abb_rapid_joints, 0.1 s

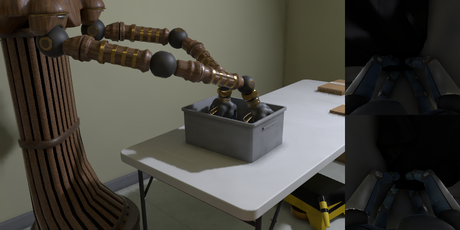R joints 4 78 -106 39 80 -52 -54, 968 -21 772, 38 3 -92, -14 99 -3, 31, tips 0 -25 179, 26 0 178, 1 25 178, -24 0 179. L joints 15 84 -115 69 84 -85 65, 751 141 770, -8 37 -93, -99 -15 3, 31, tips 0 25 179, 24 -1 178, 1 -26 178, -25 0 179. Torso joints 301. Camera 750 -1613 1424, -13 94 -32, 99 12 -5
T_ROB_R: MoveAbsJ [3.6,77.9,-106.3,39.3,79.5,-51.7,-54.3], vmax, fine, tool0;
T_ROB_R: g_MoveTo 30.7;
T_ROB_R: Set_thumb [0.0,-25.0,178.9];
T_ROB_R: Set_index [26.0,0.0,178.3];
T_ROB_R: Set_middle [1.0,25.3,178.1];
T_ROB_R: Set_ring [-24.2,0.1,178.9];
T_ROB_L: MoveAbsJ [14.6,83.8,-115.1,68.7,84.5,-84.9,65.3], vmax, fine, tool0;
T_ROB_L: g_MoveTo 30.7;
T_ROB_L: Set_thumb [0.0,24.6,178.6];
T_ROB_L: Set_index [24.4,-0.7,178.0];
T_ROB_L: Set_middle [0.7,-25.6,177.8];
T_ROB_L: Set_ring [-24.6,0.3,178.7];
Set_torso [301.0];

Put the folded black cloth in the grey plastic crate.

T_ROB_R: MoveAbsJ [3.6,78.0,-106.4,39.6,79.5,-51.9,-53.8], vmax, fine, tool0;
T_ROB_R: g_MoveTo 33.6;
T_ROB_R: Set_thumb [0.0,-23.9,178.8];
T_ROB_R: Set_index [24.5,0.0,179.0];
T_ROB_R: Set_middle [-0.3,29.1,178.1];
T_ROB_R: Set_ring [-23.9,0.0,179.3];
T_ROB_L: MoveAbsJ [14.5,83.8,-115.0,68.5,84.6,-85.0,65.2], vmax, fine, tool0;
T_ROB_L: g_MoveTo 32.4;
T_ROB_L: Set_thumb [0.0,23.4,178.5];
T_ROB_L: Set_index [26.7,-0.3,178.8];
T_ROB_L: Set_middle [0.4,-27.8,178.1];
T_ROB_L: Set_ring [-24.1,0.5,178.7];
